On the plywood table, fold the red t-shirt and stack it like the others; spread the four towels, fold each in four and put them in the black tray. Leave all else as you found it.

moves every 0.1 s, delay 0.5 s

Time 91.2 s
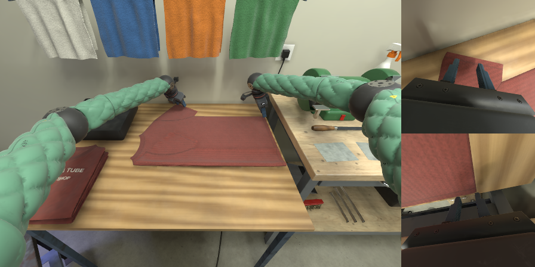C542 R591657466538593500499500600032e617566353 L471657493529584545585499447041e399588355 E500541

hold
hold
L500498499
L500498499
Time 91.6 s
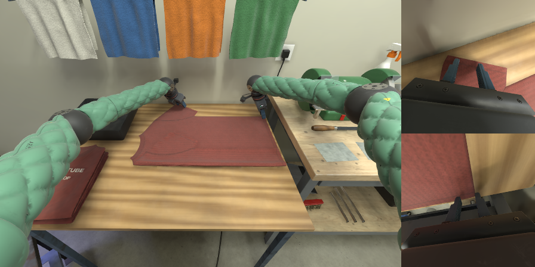C542 R592660467538593500499500600032e616568353 L472659495529584546585500447041e401590355 E500541

R500498498
hold
hold
R500497499
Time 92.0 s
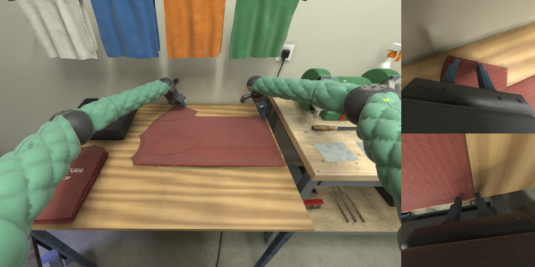C542 R592660467538592500499500600032e616568353 L472659495529584546585500447041e402590356 E500541

hold
R500498498
R500501497 L501500501
R501503497 L502503502
R501504497 L502503502
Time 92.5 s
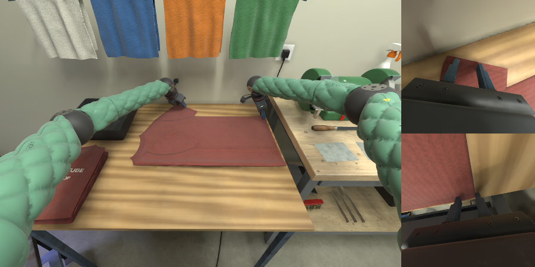C542 R592660467538592500499500600032e617568353 L472659495529584546585500447041e402590356 E500541

R501503498 L502502502
R501501498 L501501501501499500497
R501501498 L500500500501499500496
L499500499500500500508
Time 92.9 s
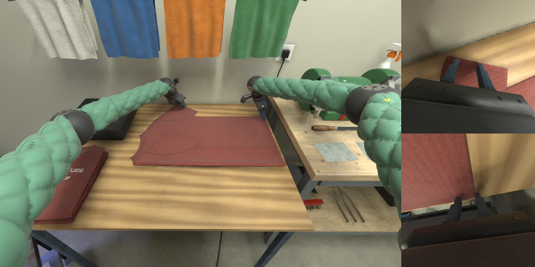C542 R592661466538592500499500600032e617568353 L472661496529584546585499447041e404590356 E500541

L500501499
L500501499500500500503
hold
hold
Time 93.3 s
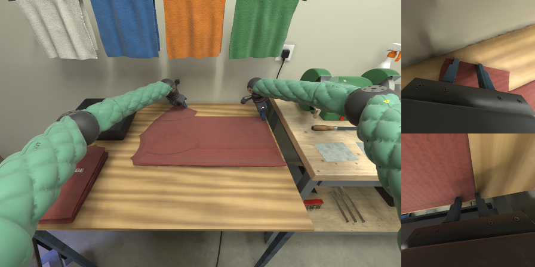C542 R593662466538593500499500600032e617569353 L473662497529584547585500448038e406591357 E500541

R501501499 L500501499
hold
hold
R500501498500500500491 L500501499500500500490
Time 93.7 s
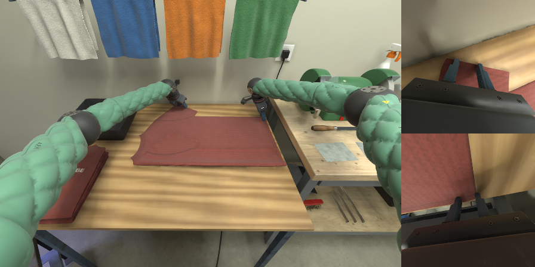C542 R593662466538593500499500600032e617569353 L473662498529584546585500447040e406591357 E500541

R500501496 L500501499500500500490
R501501494500500500490 L500501499500500500490
R501501494500500500497
R500501495500500500490 L500501498500500500490
R500501495
R500501495501500500497 L499501499500500500490
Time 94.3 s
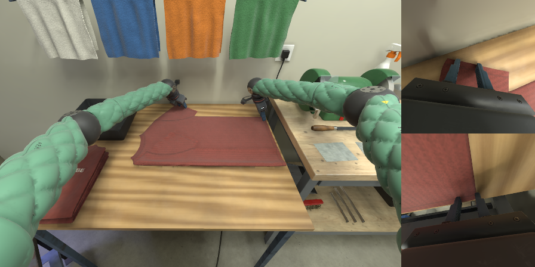C542 R593662466538593500499500600022e617569353 L473662498529584546585500447030e406591357 E500541

R499501495 L500501499499500500490
R499501496500500500497 L500501498499500500496
R500501496
L499501498500500501495
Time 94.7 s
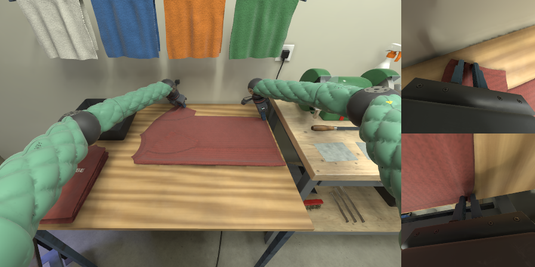C542 R593662464538593500499500600012e619569352 L473662498529584547585500447020e406591357 E500541

hold
L499502498
R500501497500500499490 L499502498500500500500
hold
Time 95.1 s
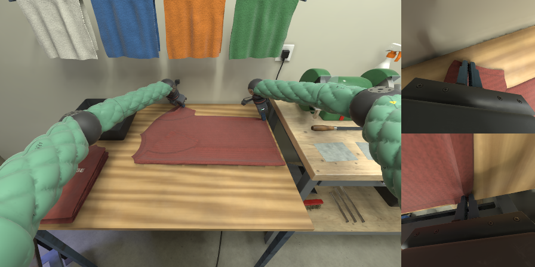C542 R593662463538593501499500600005e620569352 L473662498529584546585499447005e407591357 E500541

hold
hold
hold
hold
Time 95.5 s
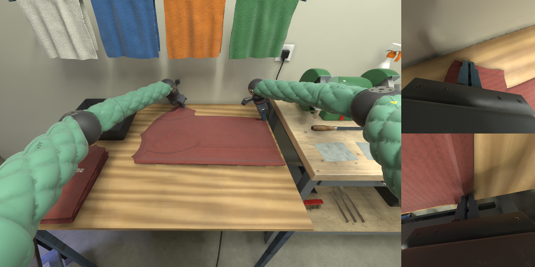C542 R593662463538592501499500600004e620569352 L473662498529584546585500447003e407591357 E500541

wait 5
R500498497501500501500 L499496495501498500500
R499495496502500501500 L499490491502497499500
R499492495503500501500 L499484488502496498500
R498490495504500500500 L499480486503496498500
R499489494504500500500 L499479485503496499500
R500489494504500500500 L499479485502496499500
R500490495505500501500 L499479484502495499500
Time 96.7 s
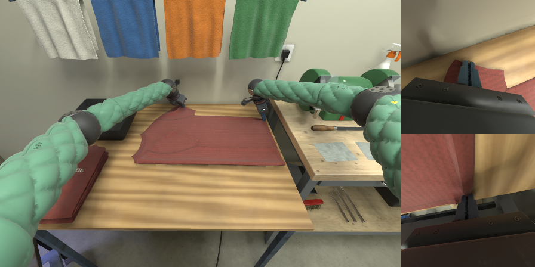C542 R593662462538593502499499600004e622568350 L473661497528583548586500449003e403591356 E500541

R499491495505500501500 L499479483502495499500e491494498
R500490494504500500500 L499477482502494499500e490493497
R499489493504500500500 L499474480502494499500e490494497
R500490492505500500500 L500475478502494499500e490495496
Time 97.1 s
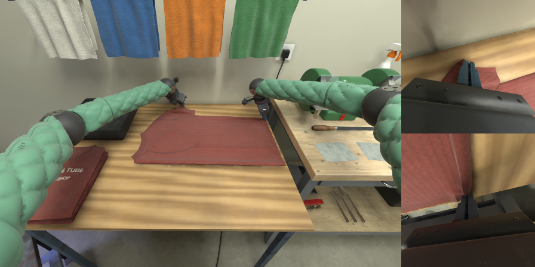C542 R593659460537593507499493600004e628565348 L473654491527581553589500454003e392588353 E500541

R500490491505500500500 L499475477502494499500e490495496
R499490491504500500500 L499475477502493499500
R499490491504500500500 L499474476502493499500
R499491491505500500500 L499474475501492500500
